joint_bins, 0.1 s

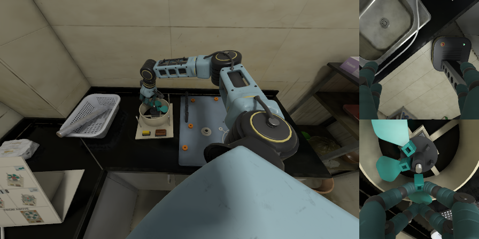R joints 90 56 -102 83 86 -61 -71, 591 -325 112, 29 5 -95, -18 98 0, 6, tips 18 -11 130, 19 11 130, -19 4 130, -19 -6 130. L joints 91 114 -53 135 -62 115 -62, 231 392 330, 0 0 -100, 0 -100 0, 112, tips 19 66 131, 19 -66 131, -19 -66 131, -19 66 131. Torso joints 669. Base. Head -48 51. Camera 103 -56 598, 42 -46 -78, -74 -67 0

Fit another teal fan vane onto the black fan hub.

126 128 128 128 127 130 129 0 128 128 128 128 128 128 128 128 128 128 128 128 128 128 128 128 128 128 128 255 128 128 128 128 128 128 128 128 128 128 128 128 128 128 128 128 128 128
